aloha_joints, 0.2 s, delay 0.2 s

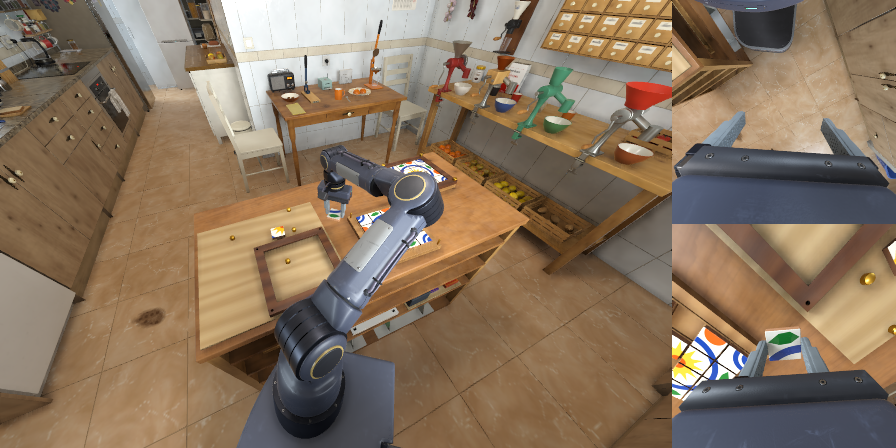R joints -47 -45 -90 85 -59 79 52, 108 -670 85, 0 0 -100, 99 -14 0, 48. L joints -22 10 -1 83 -19 94 21, 405 183 324, 0 0 -100, 0 100 0, 110. Torso joints 513. Base. Head -79 47. Camera -14 -80 666, 13 -67 -73, -98 -20 0
[-0.383, 0.173, -0.017, 1.451, -0.323, 1.645, 0.363, 1.00, -0.815, -0.791, -1.567, 1.479, -1.038, 1.381, 0.909, 0.44, 0.513, 0.000, 0.000, 0.000, -1.373, 0.820]

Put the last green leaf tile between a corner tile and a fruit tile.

[-0.383, 0.173, -0.017, 1.453, -0.323, 1.643, 0.364, 1.00, -0.456, -0.774, -1.499, 1.617, -0.956, 1.290, 1.167, 0.35, 0.513, 0.000, 0.000, 0.000, -1.373, 0.820]
